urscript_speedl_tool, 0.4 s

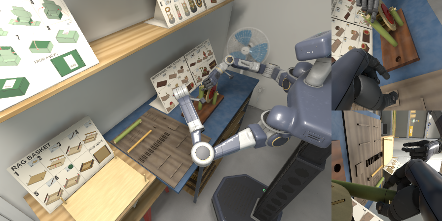R 238 765 1063, -73 67 10, -18 -5 -98, 14, tips 15 27 124, 15 66 126, 7 45 63, -10 43 56, -22 42 51. L 119 756 820, 0 100 0, -38 0 -92, 15, tips 15 -26 124, 15 -68 125, 6 -43 75, -10 -40 67, -21 -39 60. Base. Camera 990, -2 67 74, 100 2 0

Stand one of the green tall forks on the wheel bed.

speedl(in_tool([0.000, 0.000, 0.000, 0.00, 0.00, 0.00]), a=5) # right
rq_move(181) # right
set_thumb([0.000, -0.025, 0.000]) # right
set_index([0.000, 0.026, 0.000]) # right
set_middle([0.000, -0.005, 0.018]) # right
set_ring([0.000, -0.003, 0.008]) # right
set_little([0.002, -0.008, 0.008]) # right
speedl(in_tool([0.000, 0.000, 0.000, 0.00, 0.00, 0.00]), a=5) # left
rq_move(216) # left
set_thumb([0.000, 0.000, 0.000]) # left
set_index([0.000, 0.000, 0.000]) # left
set_middle([0.000, 0.000, 0.000]) # left
set_ring([0.000, 0.000, 0.000]) # left
set_little([0.000, 0.000, 0.000]) # left
set_base([0.000, 0.000, 0.000])
